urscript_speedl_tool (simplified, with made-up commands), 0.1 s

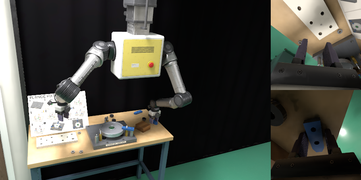R 224 943 1694, 0 100 1, 83 0 56, 43. L -442 768 1351, 0 100 0, 44 0 90, 40. Base. Camera 945, 2 37 93, 100 -7 0

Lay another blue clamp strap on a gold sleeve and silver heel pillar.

right: speedl(in_tool([0.000, 0.000, 0.000, 0.00, 0.00, 0.00]), a=5)
right: rq_move(240)
left: speedl(in_tool([0.000, 0.000, 0.000, 0.00, 0.00, 0.00]), a=5)
left: rq_move(147)
set_base([0.000, 0.000, 0.00])
